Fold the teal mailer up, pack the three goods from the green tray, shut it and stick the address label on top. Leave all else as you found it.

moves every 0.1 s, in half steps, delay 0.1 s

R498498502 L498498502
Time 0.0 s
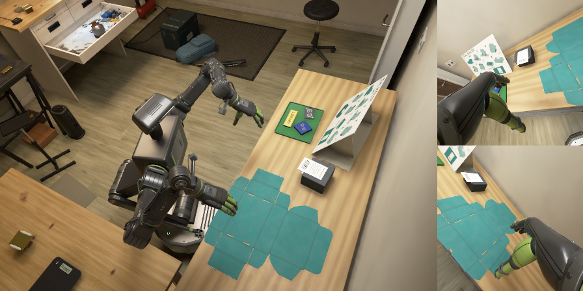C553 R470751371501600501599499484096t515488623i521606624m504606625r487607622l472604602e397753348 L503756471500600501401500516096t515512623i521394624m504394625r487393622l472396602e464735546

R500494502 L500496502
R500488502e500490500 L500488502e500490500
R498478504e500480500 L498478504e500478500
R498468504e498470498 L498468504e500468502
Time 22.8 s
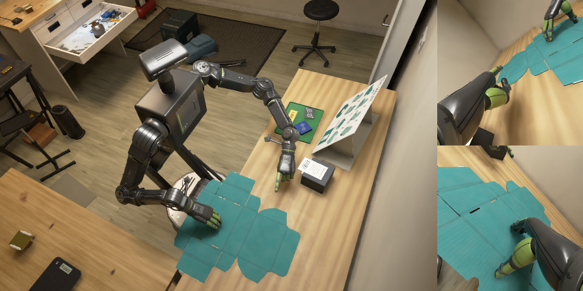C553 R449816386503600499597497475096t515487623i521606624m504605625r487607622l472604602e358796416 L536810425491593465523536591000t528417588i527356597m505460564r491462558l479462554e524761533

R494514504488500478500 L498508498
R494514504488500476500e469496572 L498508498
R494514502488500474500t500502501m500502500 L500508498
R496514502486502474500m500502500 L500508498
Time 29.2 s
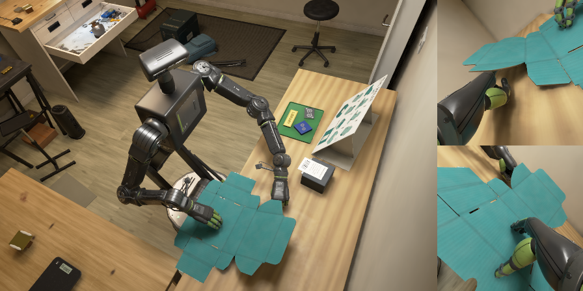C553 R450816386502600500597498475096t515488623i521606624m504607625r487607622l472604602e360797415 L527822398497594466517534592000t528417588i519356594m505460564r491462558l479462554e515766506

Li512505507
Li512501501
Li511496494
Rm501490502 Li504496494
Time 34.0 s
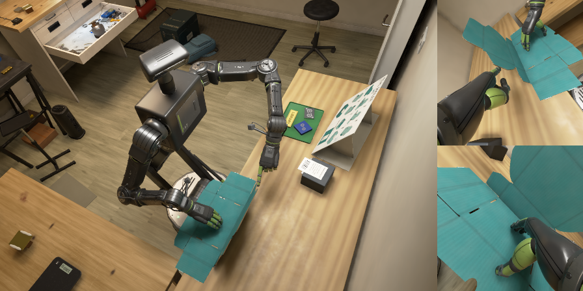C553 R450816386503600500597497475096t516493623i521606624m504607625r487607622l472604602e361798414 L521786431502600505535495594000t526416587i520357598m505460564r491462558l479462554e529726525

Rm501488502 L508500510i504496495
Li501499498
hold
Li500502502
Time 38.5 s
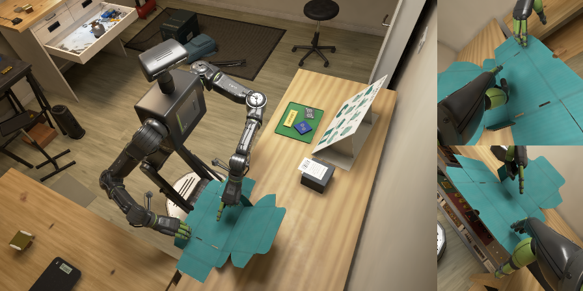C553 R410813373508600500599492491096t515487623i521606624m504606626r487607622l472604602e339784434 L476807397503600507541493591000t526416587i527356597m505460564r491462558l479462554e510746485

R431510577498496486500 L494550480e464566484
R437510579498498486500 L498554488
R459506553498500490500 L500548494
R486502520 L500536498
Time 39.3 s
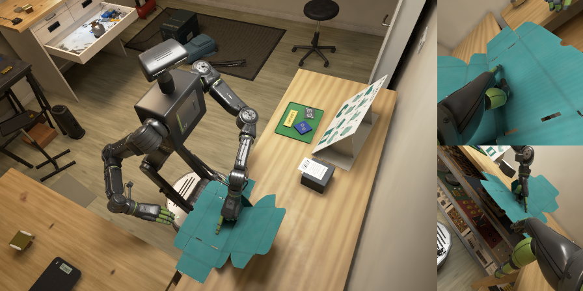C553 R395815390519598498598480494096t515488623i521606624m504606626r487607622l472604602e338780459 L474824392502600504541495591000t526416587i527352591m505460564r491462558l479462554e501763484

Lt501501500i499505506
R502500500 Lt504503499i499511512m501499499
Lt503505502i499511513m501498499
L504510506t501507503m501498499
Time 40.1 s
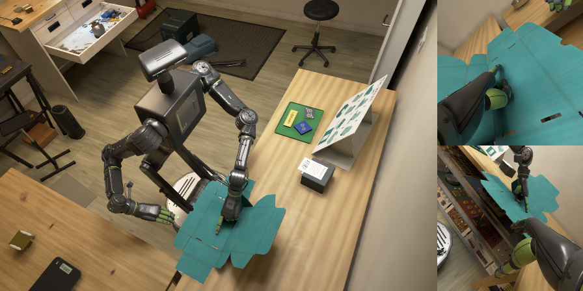C553 R395816390519598498598481494096t515488623i521606624m504606626r487607622l472604602e338780459 L474824392502600503541497591000t530420584i527354593m506459564r491462558l479462554e501763484

Lt497497502
Lt496499506m499500500
Rt507510502i502512495m500490500r500493501l500492504 Lt496500506i500512513
Rt506518502i503509496m500483501r499483503l498488506
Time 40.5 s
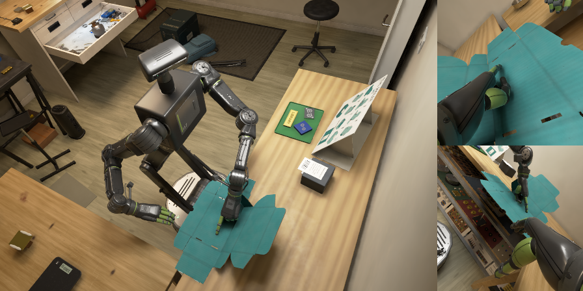C553 R395816390519598498598481494096t515488623i521606624m504606626r487607622l472604602e338780459 L474824391501600502541497591000t527416585i527354594m505460564r491462558l479462554e502763484

Rt504532503i503507497m499483501r498483503l496485506
Rt501538499i502507496m499483499r497482501l497484505 Li499512513
Rt502540493i501507496m500483498r498483500l498484504
Rt503540486i501507496m502484497r500483499l499484502
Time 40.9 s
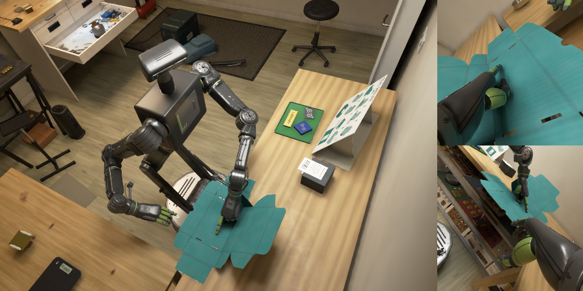C553 R395816390519598498598481494067t521519626i524615620m503586626r485588625l468587609e338780459 L474824391501600502541497591000t526417587i527354594m505460564r491462558l479462554e502763484

Rt504536481i501507496m502484496r502484497l502485501 Li498511512
Rt504531476m501485494r502484496l504486500 Li498510511
Rt504526476i500506496m500485494r502484495l505486498
Rt503517481i500506496m500486493r502485494l505487498 Li499509510
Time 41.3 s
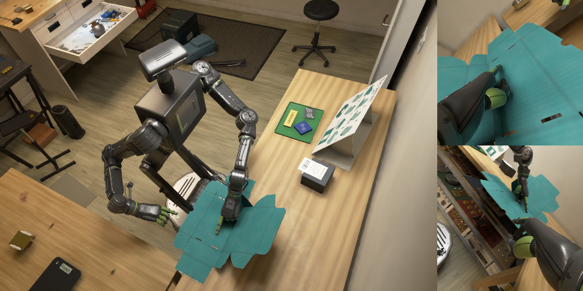C553 R395816390519598498598481494008t526570602i525623616m505563620r486563621l470566612e338780459 L474824391501600502541497591000t526417587i527354594m505460564r491462558l479462554e502763484

Ri500506495m500487491r502486493l505487496 Li500509510
Ri501506495m500488491r502486492l505487495 Li500508509
Ri501506495m501489490r502487491l505488495 Li501508509
Rt504500499m500490489r502488490l504488494 L504514506
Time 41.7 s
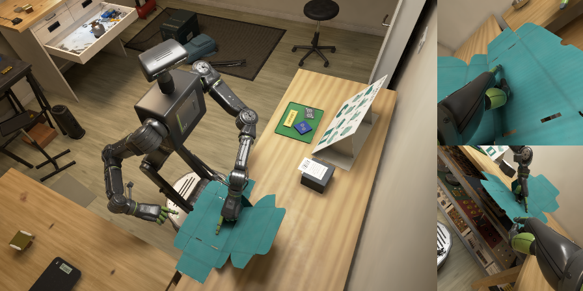C553 R395816390519598498598481494000t529583588i525627613m505548611r489547613l477551608e338780459 L474824392501600502541497591000t526417587i527354593m505460564r491462558l479462554e502763484

Ri501506495m500490489r502489490l505489493 L504522506
R502500500t505500499i501506495m500492489r501490489l507489493 L504526508t501500500i500510511
Rt505500498i500506495m500493488r501491488l508492493 L504526508t504502498i499511512m501501500
Ri500506495m500493488r501492488l508498495 Lt503504501i499512513
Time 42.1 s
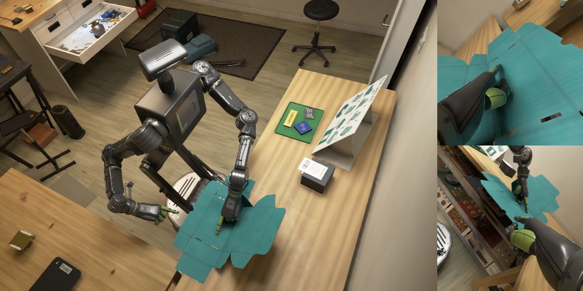C553 R395816390519598498598481494000t534584586i526632609m505534595r491530598l479533599e338780459 L474825391501600501541499591000t526416586i528354593m505460564r491462558l479462554e501764484

Rt497499502i500505495m500495489r501494489 Lt502506503i498512513
Rt494500502i501505494m500498491r500496491l504499496 Lt500506503
R506510502t493500502i501505495m500500494r500499493l505499496 Lt500506502m500499501
R514536506i501505495m500501495r500500494l505499496
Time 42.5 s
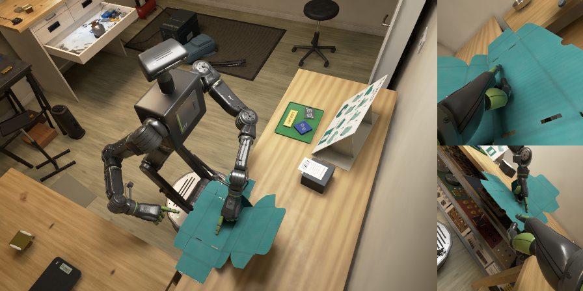C553 R395816390519598498598480494000t533583587i526636605m505528582r492524586l482531595e338781459 L474825391501600500541499591000t529419584i527354594m506461563r491462558l479462554e501764484

R522560508i501505494m500502495r500500495l505499496
R526566506t499500500i500505494m500502495r500501495l505500496 L506526508
R534558500i500505494m500502496r500501495l505500496 Lt502495503i500503503l499500500
R550540497m500503496r500501495l505500496 L506528510t503492501i500505506m499499501
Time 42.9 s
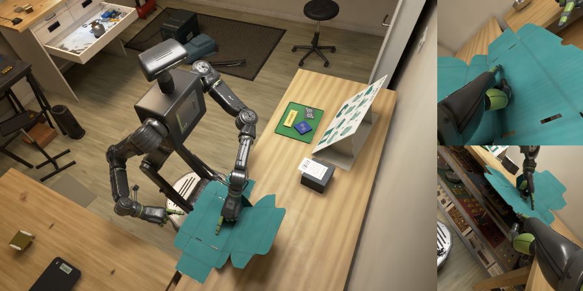C553 R399827392519598498598480494000t529583588i527641600m505530576r492524579l483530591e343785461 L474825391501600500541499591000t529421583i527354594m506460563r491462558l479462554e501764484

R554510495500498502500i500503496m500503496r499501495l505500495 Lt505490499i501507507m498499501
R540464493i498505494m500503496r499502495 Lt504493498i501510511
R518432490500498508500i499504494m500503496r499502495l504500495 L502528510t500500503i500512513m498499501
R518424486502494514500i498505494m500503497r499502495l504500495e479492438 Lt497504504i499511512m499499502
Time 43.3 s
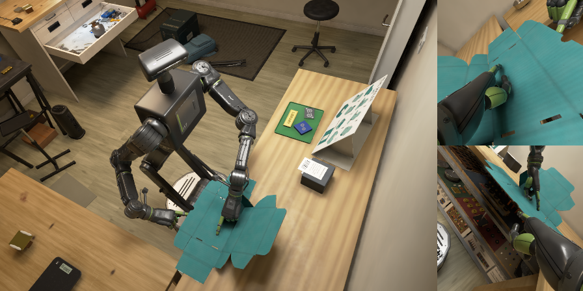C553 R408828390518598499598482495000t528583588i527643598m505535570r492527572l483529586e344788455 L474825391501600501541499591000t534411583i528354593m504460563r490462558l478462554e501764484

R514446486502494512500i498505494m500503497r499502496l504500495e489498444 Lt497505504m501499502
R508476492i498505494m500503497r499502496l504500495 Li498512513m502499503
Ri498505494m500503497r500503496l503500495 Lt499506503i497512512m503499503
Rr500503496l503500495 Lt499510506i497512512
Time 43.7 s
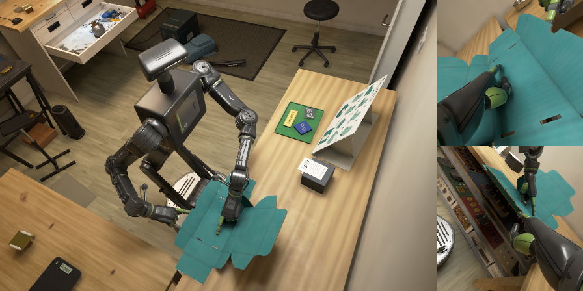C553 R410819388510600500600490499000t528583588i527641600m505539565r491530566l484528581e342787447 L474825391501600500541500591000t531415586i527354594m506460564r490462558l478462554e501764485

Ri498505494r500503497l503500495 Lt500511507m501499504
Rr499503497l502500495 Lt500511506i500511511
Rr499503497l501500495 Lt501509504i503509510m498500500
R504498500500500500500r499503497l501500495 L504500500500500500500t501505501i505507508m497500497
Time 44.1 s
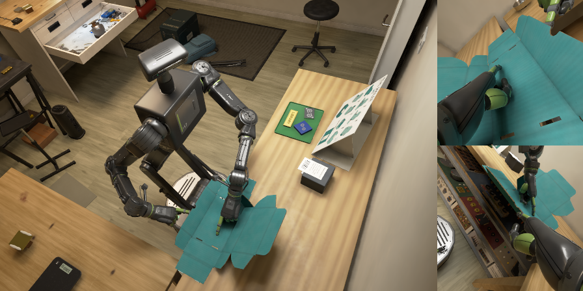C553 R409819388510599500599490499000t528583588i527641600m505540564r491534561l484528576e342787447 L473824391500600500541500591000t530421584i525356595m507459567r490462558l478462554e501764484

Rr499503498l500500496
Ri498505494l500501496 Lt501489496i501500500m500501498
R502498502i499505494l500501496 Lt501486494i499497497
Rl501501496 Lt501487495i498497497
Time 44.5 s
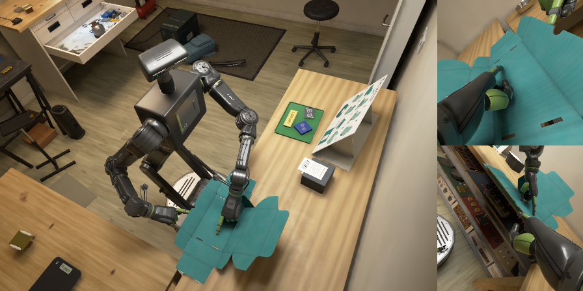C553 R410819388510600499600490499000t528583588i525643598m505540564r490538559l483528570e342787447 L474824390499600498540502591000t531419584i527356596m505460564r490462558l478462554e502765485

Ri502504494l501501496 Lt500489493i499500500
R502496500i503504494l500501496 L500510506508502496500t500500503i500504504
R502488498502500502500i504504494l500502496 L502528514516502494500t499506507i501503503m500499501
R504486498i504501497l500502496 L502536516518502494500t500508509i502506507
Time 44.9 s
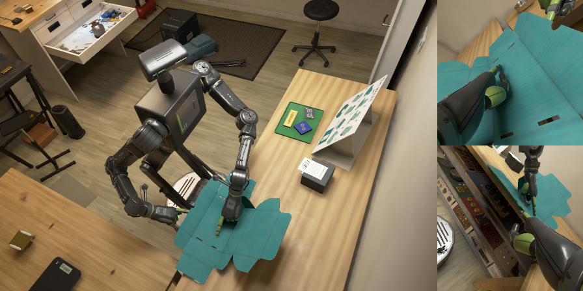C553 R410819388510599500599490499000t528583588i527646594m505540564r490538559l482529566e342787447 L474824390500600499541501591000t532408578i526353593m506460563r490462558l478462554e501764485

R502500500i502501498l500502497 L502498500498500500500t500506505i503511512m500498502
R502504502i497502497l500502497 Li504512513m499498502
Ri492502499l500502497 Li505512512m499499501
Ri489500501l500502497 Lt499503500i504510510m500501499
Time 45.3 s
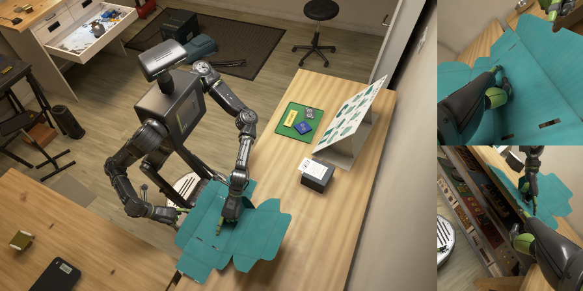C553 R410819388509600500600491499000t528583588i531644595m505540564r490538559l481531562e342787446 L474823389500600498541502591000t532416587i527357597m505458565r490462558l478462554e501765485

Ri489499502l500502497 Lt498505502i503509509
Ri493498502l500502497 Lt498501499i502507508
R500496500i499498501l500502497 L500512510508502496500t499498499i500506507
R502490498i507503495l500503497 L502532520516502494500t500496493i499505505
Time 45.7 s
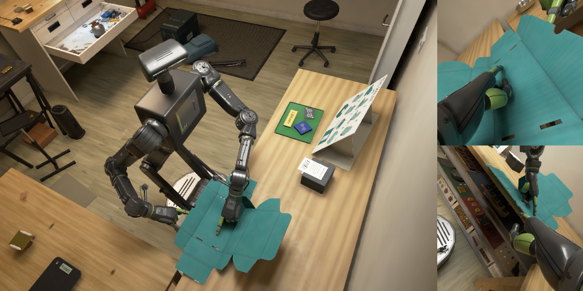C553 R410819388509600500600491499000t528583588i520642598m505540564r490538559l480534558e342787446 L474823389499600498540502591000t530420587i528358598m505459564r490462558l478462554e501765485

R508478492498500502500i513504494 L502544526522504492500t501496492i499505505
R526462478498494510500i513507490l500502498 L502538522t501499495i500504505
R546454467500490518500i512508488 L502538520516502494500t499500502i501507508m500501499
R563464461500488522500i504509489l500501499 Lt498501506i502509510m499501497
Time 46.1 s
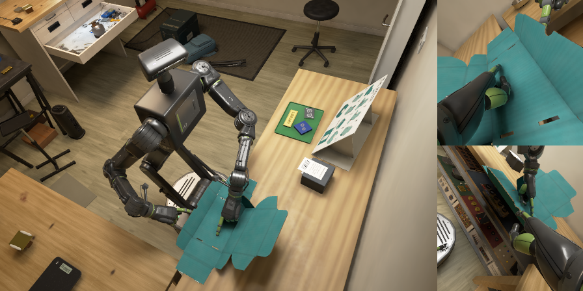C553 R413813385503600499600497502000t528583588i533640599m505540564r490538559l479537555e342787431 L474824391501600502541497591000t531415579i526353592m506459565r490462558l478462554e500764483

R567482459500488522500i494506494 Lt498501507i504510511
R565508461500490514500i488503499 Lt499501505i505512513m498501496
R554524467498494506500i487499504 Li506512513
R530516480i487497506 Lt501502500m499500497
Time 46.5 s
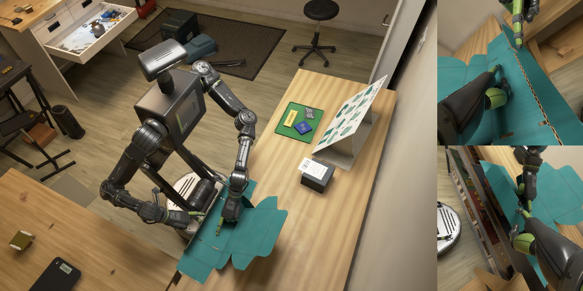C553 R424811377491600499599509511000t528583588i535645594m505540564r490538559l479538554e347785411 L474825391501600502541498591000t529416586i526353592m505460564r490462558l478462554e500764484

Ri487494507 Lt502504501i507513513
R504504496i487495506 Lt503507503m501499500
Ri487498501 Lt503508504i508513513m502499502
Ri488501498 Lt502508503m503498503
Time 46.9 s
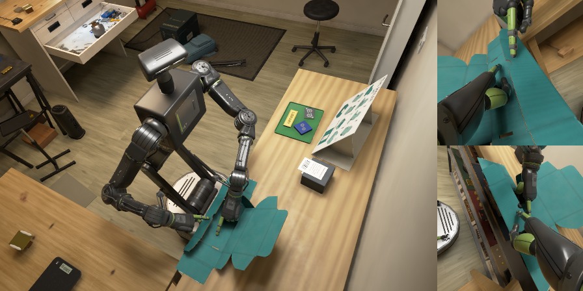C553 R428813375492600498599508514000t528583588i531643598m505540564r490538559l479538554e349785408 L474825391501600502540498592000t530418584i527353592m505460562r490462558l478462554e500764484

Ri488505493 Lt501505501m503498505
R502504494500506506500i488505493
Ri488505493
Ri488504493 Lt500492501i500505507m496500500
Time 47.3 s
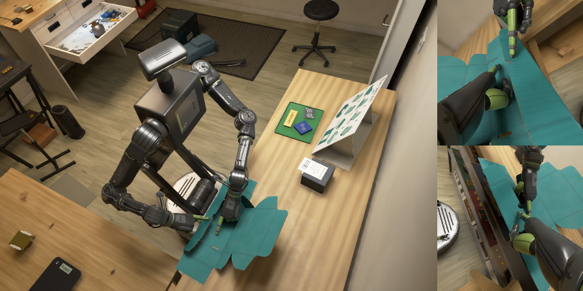C553 R427813376492600498599508514000t528583588i527645596m505540564r490538559l479538554e349785408 L474825391501600502540498592001t531422583i527353592m508459564r490462558l478462554e500764484

Ri489504493 Lt500488499i499508510
Ri490504493 Lt499487498i499510511
R496498498 Lt500495501i499512513m497500501
R466482512500508502500i491504493 Lt500503504
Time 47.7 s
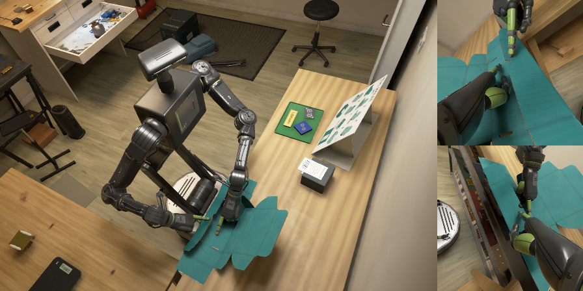C553 R427813375492600498599509514000t528583588i525646594m505540564r490538559l479538554e348785408 L474825391501600502541497591000t531411583i527353592m505460563r490462558l478462554e500764484

R436470519500506502500i496504493 Lt501506504i500512513m499500502
R416478505500492508500i505504494e461480539 Lm502499503
R414492479498480514500i513504494e472472508 Lt500503501m503498503
R431498447498476514500i513502496 Lt499503501m503497503
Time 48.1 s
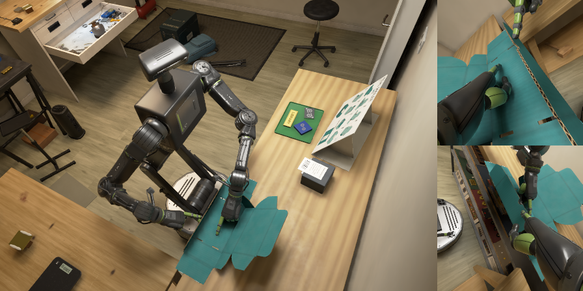C553 R413809377489599497598511517000t528583588i522651587m505540564r490538559l479538554e341781416 L474825391501600502541498591000t532415586i527353592m504461564r490462558l478462554e500764484

R451498425498476512500i507496505 Lt498506503m503496503
R465500412498478512500i498495508 Lt498508505i502512513m502496503
R475500408498478510500i495497505 Lt499509506i504512513m500497504
R479500408496478508500i496499501 Lt500509505i506512513m497498505
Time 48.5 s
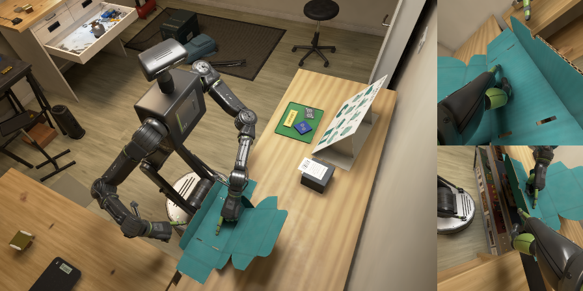C553 R401808360482598493592519534000t528583588i530646594m505540564r490538559l479538554e342774403 L473825391501600502541498591000t530419585i525353592m508458563r490462558l478462554e501764484

R483498420496482508500i498499501 Lt500507503i508513513m497500506
R491498454498490506500
Ri500502497 L506538516
hold
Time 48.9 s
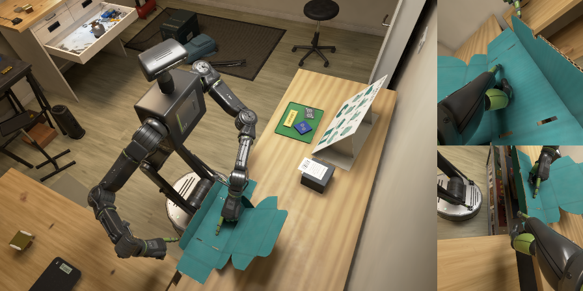C553 R398808346479597490587524544000t528583588i527643598m505540564r490538559l479538554e344769395 L474824391501600502540498591001t530422583i528354593m505460565r490462558l478462554e501764484

hold
R509502540500512496500
R517502578502524492500 L504536516
R519502592504528490500
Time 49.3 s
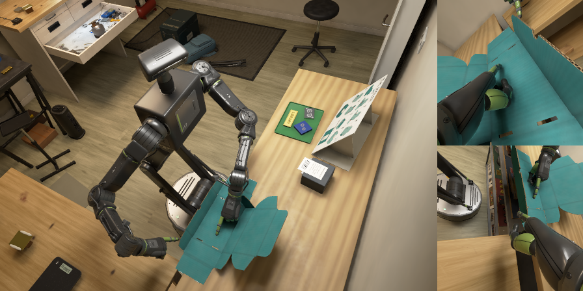C553 R399809352480598491590522538000t528583588i527643597m505540564r490538559l479538554e342774402 L474824391501600502540498592001t530423583i528354593m505460565r490462558l478462554e501764484

R519502592504528490500
R521502590504528490500 L504534516
R525504588504526488500 Lt501494502i499503504m500500498
R529510576504524484500 L504532514t501489499i497506508m500499497
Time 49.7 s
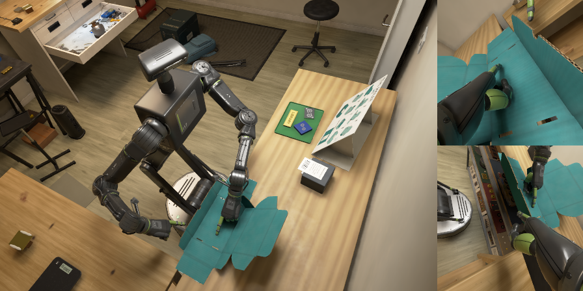C553 R403809370486599496597515521000t528583588i527643597m505540564r490538559l479538554e339780416 L474824391501600503540497592001t530423583i528353593m505460565r490462558l478462554e501764484

R531518562504524480500 L504532514t502487498i497508510m500499496
R533524546504522476500 Lt501490496i498510511m500499495
R536522528502516476500 L504530516t500500503i499512513m500500496
R542498501500504492500 Lt499505504i501512513m500502497
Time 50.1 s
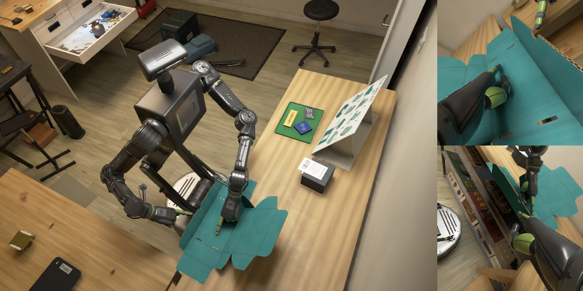C553 R409813385500600499600500503000t528583588i527644597m505540564r490538559l479538554e341787436 L474824391501600503541497591000t532411583i525353592m505459563r490462558l478462554e500764484

R530486488500498504500 Lt499507505i504512513m500503501
Ri500504495 Li506512513m500503504
Ri500505494 Lt500504502i508513513m500501507
Ri499505494 L502500502500500500500t500507503i510513513m500499507
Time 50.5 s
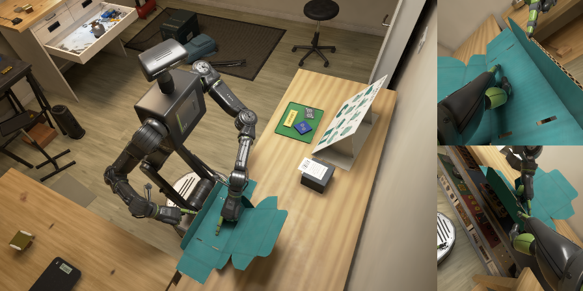C553 R415813384503600500600497501000t528583588i527644596m505540564r490538559l479538554e343789434 L474825391501600503541497591000t531415586i525353591m505462562r490462558l478462554e501764484

Ri498504494 L502500500t500510506i511513513m500496506
Ri498504493 Lt500505501i507510510m500496501
Ri498503495 Lt500497498i499506507m500498497
Ri498498501 L498506508t499492491i493504506m500500496
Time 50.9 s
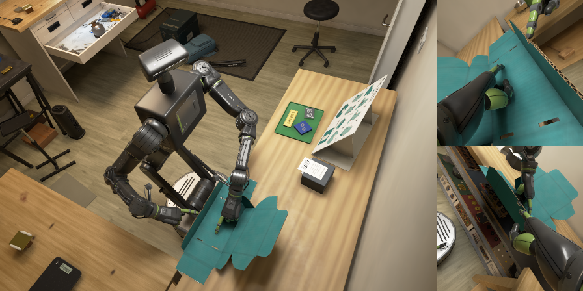C553 R415813384503600500600497501000t528583588i527648591m505540564r490538559l479538554e343789434 L474824390499600500540500591000t531423589i534358598m505459568r490462558l478462554e501765485

Ri499493509 Li487503505m500501497
R502496500i500491511 L500508506i487503503
R512490494500498506500i502495508 L504520510512502492500i488501500
R524484484500494512500i502497504 L510532514518502490500i491495493
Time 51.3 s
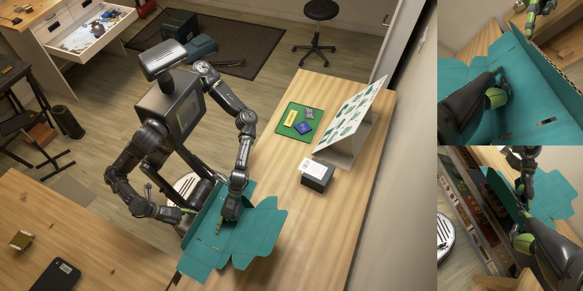C553 R415812384503600500600497501000t528583588i526642598m505540564r490538559l479538554e344789434 L473824391499600500542500591000t530415581i525357598m505459564r490462558l478462554e501765485

R544486471500490518500i501502498 L512532512518500492500i497495494
R561496461500488520500i500505494 Li504496494m500501499
R563518459500492514500i497505494 L510530510i512497496
R552536469500496504500i495505494 Li512503503
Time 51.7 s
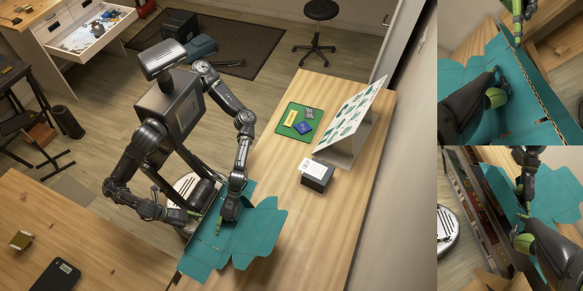C553 R423810379491600499599509508000t528583588i528639603m505540564r490538559l479538554e348787414 L473824392503600504543495590000t530415581i520351588m505460563r490462558l478462554e500764483

R532526484i492505494 Li511508509m500498501
R516516494i488506493 L506530514510498498500i502511514m500497503
Ri488506493 Li498509512m499496505
L504530512i494508511
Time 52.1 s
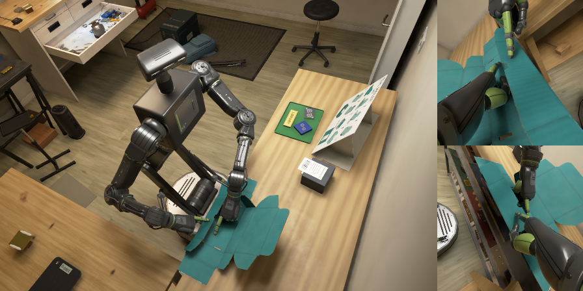C553 R428814375494600499599506512000t528583588i530640601m505540564r490538559l479538554e351788408 L474824392504600505541494591000t530415581i532351589m506460562r490462558l478462554e500764483

Ri488505493 Li491510513m499497506
Ri488505493 Li489511513m499498506
Ri488505493 Li489511513m499499506
hold
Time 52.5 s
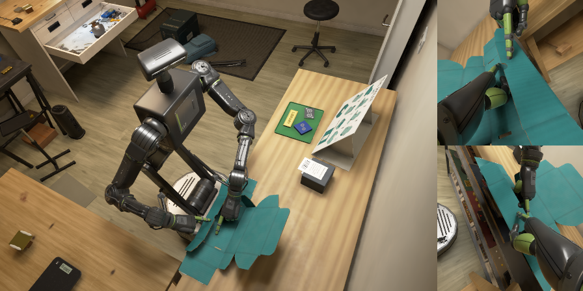C553 R429814375494600499599506513000t528583588i528642599m505540564r490538559l479538554e352788408 L474824392503600504541495591000t530415581i527351590m505459564r490462558l478462554e500764483

Ri489505493 Li494511513m500500504
Ri490504493 Li498511513m500500501
Ri490504493 Li502512513m501499499
R502500500i492504493 Li506512514m500499497
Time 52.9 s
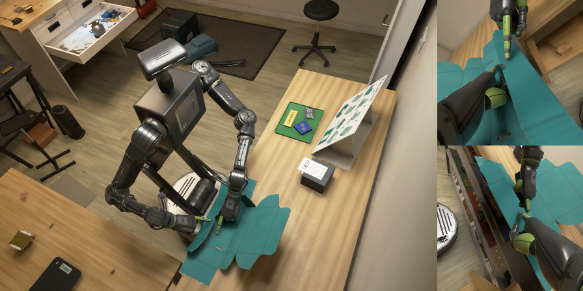C553 R429815375493600499599507513000t528583588i526645595m505540564r490538559l479538554e352788408 L474824392503600503542496591000t530415581i523352591m505460566r490462558l478462554e500764483

R476482514500508506500 Li509512513m500498496
R446464523i495504493 Li511513514
R420468513498496508500i502504494
R410484491498484512500i510504494 Li510513513m501501500
